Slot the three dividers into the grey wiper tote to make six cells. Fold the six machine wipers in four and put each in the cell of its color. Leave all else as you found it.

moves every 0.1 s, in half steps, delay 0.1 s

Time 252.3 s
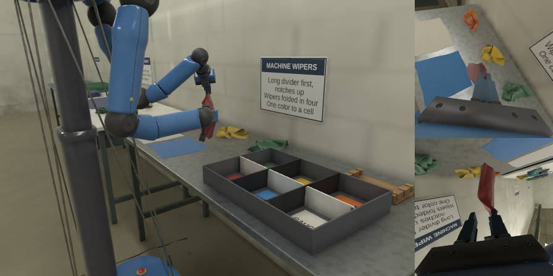C516 R498569579510518598401500510032e432547470 L499549624513574566599494487003e423546580

R497502500 L500500500502510509500
L500500500
R500500500
hold
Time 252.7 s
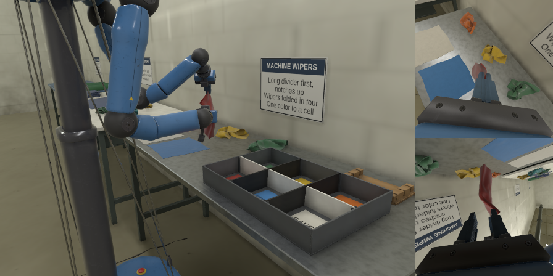C516 R497569579511517598401500511032e432547469 L499549624513574566598500481003e423546580

hold
hold
hold
hold
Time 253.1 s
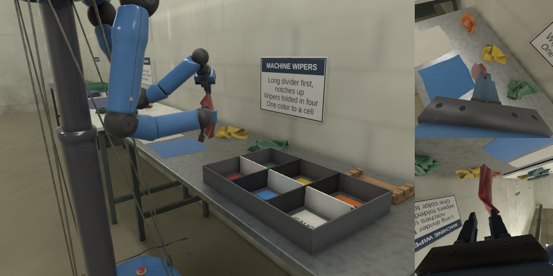C516 R497569579511518598401500511032e432547469 L499549624513574566598500481003e423546580

hold
hold
R497498503498502501508
R492496506494504502500
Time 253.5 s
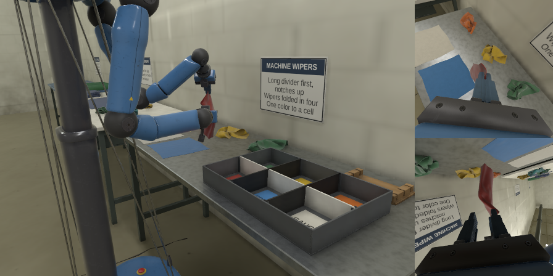C516 R497569579511518598401500511032e432547469 L499549624513574566598500481003e423546580

R488492510491506502500
R486488511491508502500
R481486515487510503500
R478484518485512504500
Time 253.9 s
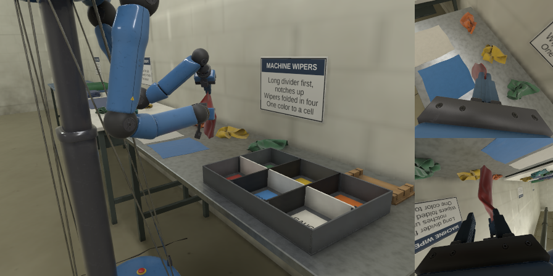C516 R495568581515523596401499516040e433546466 L499549624513574566598500481003e423546580

R478482520485512504500
R480484519484514503500
R482484519484514503500
R485486520487514503500
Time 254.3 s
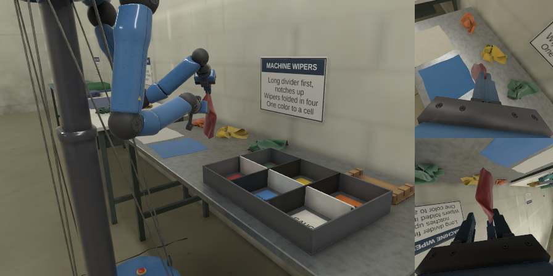C516 R490564586524536590403500526040e440547462 L499549624513574566598500481003e423546580

R490486523497514497500
R493486523508514491500
R495488525512512490500
R496488524512510490500
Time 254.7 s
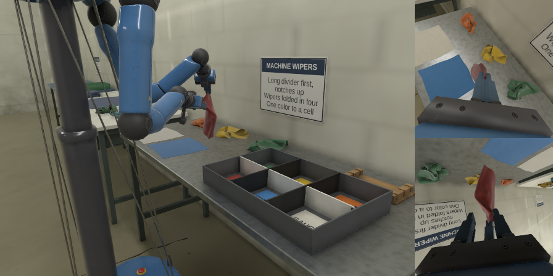C516 R488561591534536587406503535040e444547463 L499549624513574566598500481003e423546580

R499490521511510491500
R500492518509508492500
R499494514508506494500
R498496510506504495500
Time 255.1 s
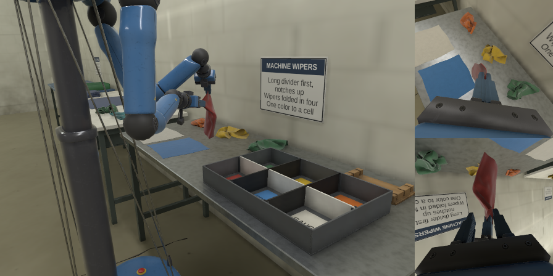C516 R487559595542526587409506542040e448548466 L499549624513574566598500481003e423546580

hold
hold
hold
hold
R501498504500504500500
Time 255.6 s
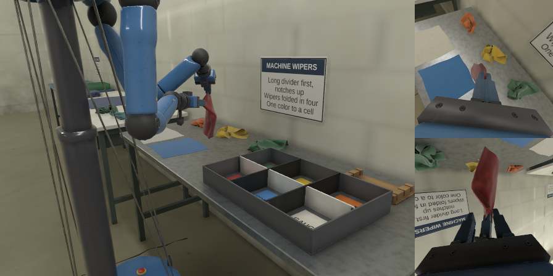C516 R487558597544523587410506544040e448548467 L499549624513574566598500481003e423546580

R502498509501506502500
R504500515504506502500
R507502518504510502500
R508500522504512502500
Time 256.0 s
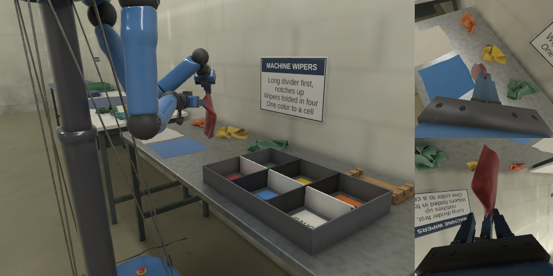C516 R488558599548522585412505548040e450549471 L499549624513574566598500481003e423546580

R507500525505514503500
R509500526505514503500
R511500527504510502500
R516504526501506502500
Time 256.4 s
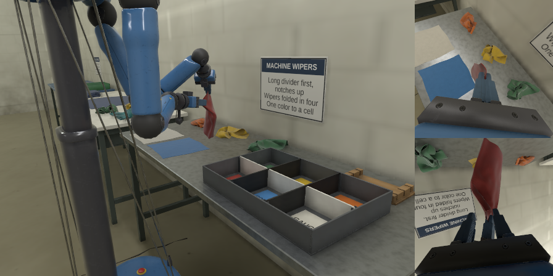C516 R490559604555520581417501556040e451550477 L499549624513574566598500481003e423546580

R516504523
R514504520
R511504517
R509504514
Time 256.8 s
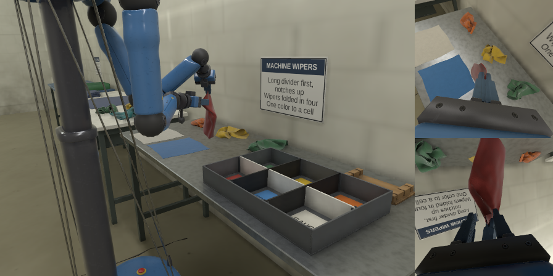C516 R493560610557520580419501558040e451551484 L499549624513574566598500481003e423546580

R505502509
R503500503
hold
hold
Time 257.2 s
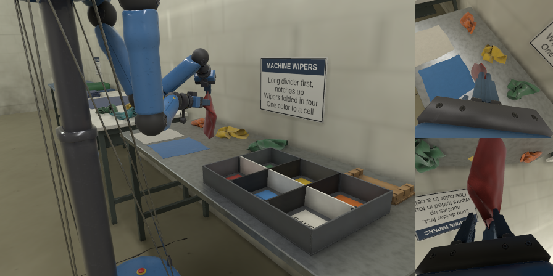C516 R494560611557520580419501558040e451551485 L499549624513574566598500481003e423546580

R500500500
R500500500500500500460
hold
hold
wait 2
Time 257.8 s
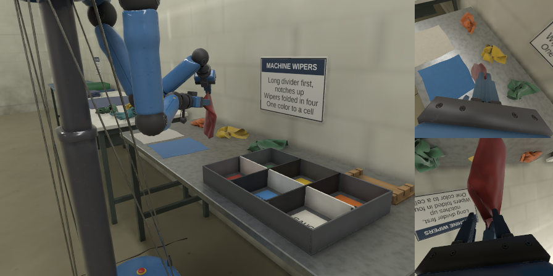C516 R494560611557520580419501558024e451551485 L499549624513574566598500481003e423546580

hold
hold
hold
hold
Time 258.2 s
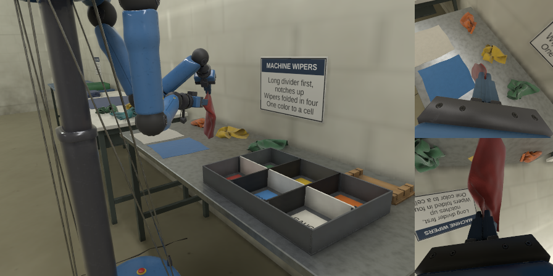C516 R494560611557520580419501558006e451551485 L499549624513574566598500481003e423546580

hold
hold
hold
hold
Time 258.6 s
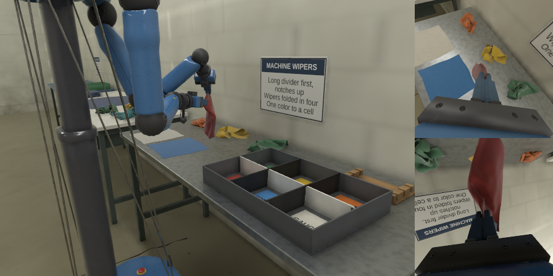C516 R494560611557520580419501558006e451551485 L499549624513574566598500481003e423546580

hold
hold
hold
hold
R502498496499498498500 L500498497499500498500
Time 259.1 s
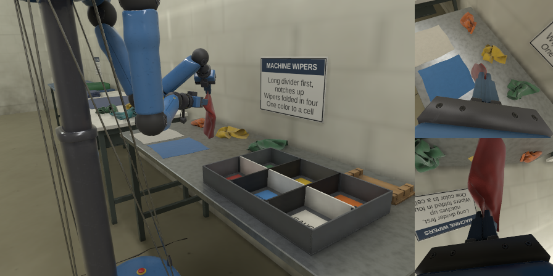C516 R494560611557520580419501558006e451551485 L499549624513574566598500481003e423546580

R502496490495496497500 L499498493496498495500
R504496486491494495500 L500496490492498493500
R505494483488492492500 L500494487491496492500
R506492479486490489500 L500492484490494488500
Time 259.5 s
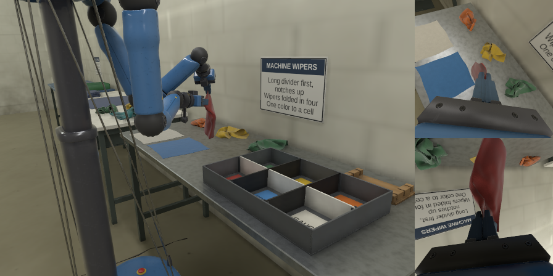C516 R495559609554522581416507554006e451551482 L499549622515577562598494483003e423546580

R509490472483490488500 L499492483489494486500
R510490471481488490500 L500494482487494484500
R509490472480488488500 L500494482487494484500
R509490472481488487500 L499492483487494484500
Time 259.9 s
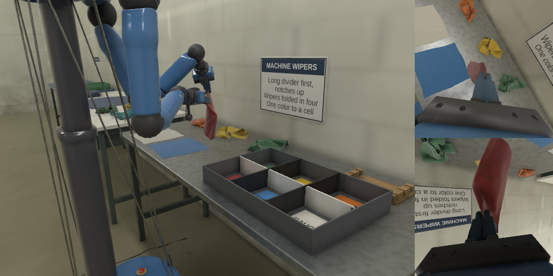C516 R497557603549529582413522544006e449550478 L499548618521580556598482489003e421547580

R510490474481488487500 L499492483487494484500
R510490474480488488500 L498494481487492484500
R510490471480488488500 L498494481487492484500
R511490473481488487500 L498494481487494484500
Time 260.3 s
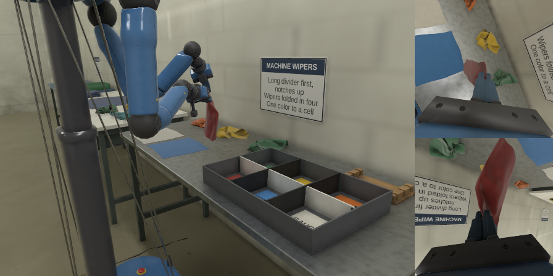C516 R500554597544536582412535532006e448550475 L499546614528583549595470496003e419547580

R510488474481488487500 L499494480487494484500
R510488474480488488500 L500494482487492484500
R511488473480490488500 L499494483487492484500
R513488474480490488500 L498494481487492484500
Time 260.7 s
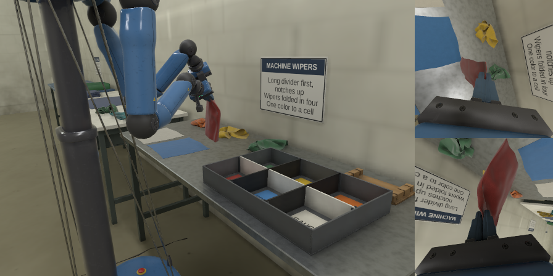C516 R502552592540544580413547518006e446550475 L499545609535584542591459505003e417548580

R511490476480488488500 L499494480487492484500
R510488474480488488500 L499494480487494484500
R511488473481490487500 L498494481487494484500
R513488474480490485500 L496496480487492484500
